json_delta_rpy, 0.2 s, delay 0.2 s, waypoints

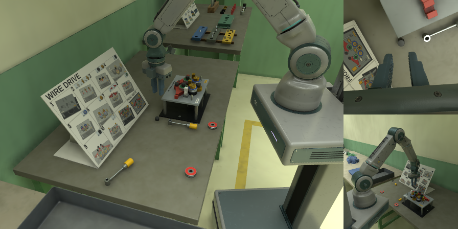R 537 -173 137, -1 0 -100, -78 63 1, 23. Base. Camera 512 746 677, -3 -81 -58, -100 4 -1

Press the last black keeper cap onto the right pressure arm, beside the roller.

{"arm": {"position": {"x": 10.5, "y": 11.6, "z": -64.0}, "rotation": {"roll": 0.5, "pitch": -0.5, "yaw": 25.1}}, "base": {"forward": 0.0, "left": -0.1, "turn_left": 0.0}}
